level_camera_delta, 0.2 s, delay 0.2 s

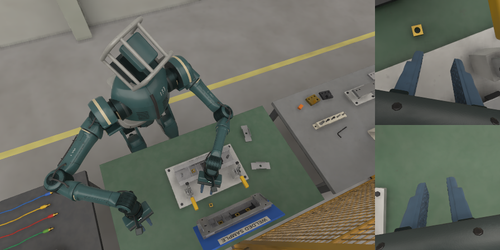R -144 1051 48, 26 91 -34, -79 -1 -62, 25. L 135 1151 213, -7 91 -42, -98 0 18, 38. Base. Camera 2067, 3 89 46, 100 -3 0

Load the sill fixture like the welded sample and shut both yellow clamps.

L521518467495465500500 B500500500
